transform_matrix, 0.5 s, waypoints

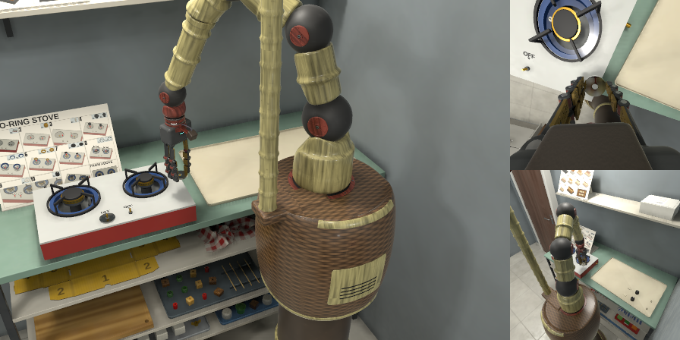R 426 298 166, 0 -1 -100, 42 -91 1, 46. Base. Camera -943 639 1079, 76 -34 -55, -40 -92 1
matrix: 0.909 0.417 0.002 0.426 0.417 -0.909 -0.007 0.298 -0.001 0.008 -1.000 0.166; gripper: 0.046
base: 0.000 0.000 0.000

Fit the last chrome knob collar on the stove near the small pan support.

matrix: 0.909 0.417 0.001 0.389 0.417 -0.909 -0.008 0.444 -0.002 0.008 -1.000 0.185; gripper: 0.039
